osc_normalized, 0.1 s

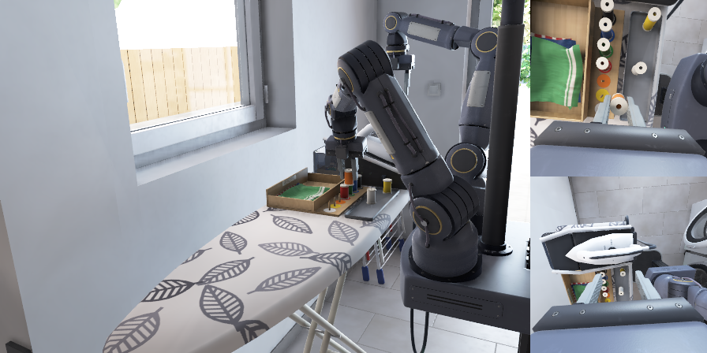R 323 -395 1245, 0 0 -100, -100 -1 0, 60. L 374 -80 1030, 1 -26 -97, -100 -1 0, 27. Base. Camera -86 1187 1399, 49 -83 -26, -87 -50 -5

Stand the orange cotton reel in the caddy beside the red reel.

[0.000, 0.000, 0.000, 0.000, 0.000, 0.000, -0.09, 0.058, -0.046, -0.027, 0.004, 0.005, -0.001, 0.56, 0.000, 0.000, 0.000]
